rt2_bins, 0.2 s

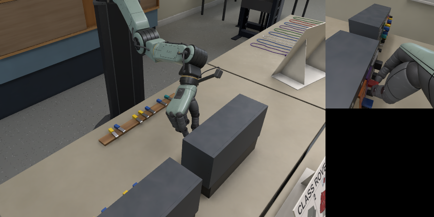R 836 254 144, 33 25 -91, 60 -80 0, 1, tips 21 41 149, 23 68 150, 8 54 75, -14 52 67. Base. Camera 1484 89 754, -79 9 -60, 11 99 0

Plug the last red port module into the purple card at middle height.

0 128 128 128 128 128 128 255 126 116 132 127 139 132 128 128 128 128 128 128 128 128 128
